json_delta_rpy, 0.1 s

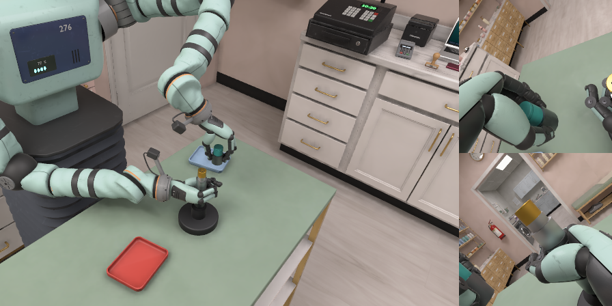R 547 86 103, 34 94 0, 94 -34 -1, 0, tips 19 52 93, 17 35 59, 4 33 58. L 511 124 141, 0 0 -100, -75 -67 0, 20, tips 11 -22 104, 19 -55 105, 5 -54 105. Base. Camera 887 -429 664, -42 68 -61, 80 59 10

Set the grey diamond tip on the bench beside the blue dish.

{"left": {"position": {"x": -2.0, "y": 6.6, "z": -14.1}, "rotation": {"roll": 0.0, "pitch": 0.0, "yaw": -4.1}, "grip": 0.07}}
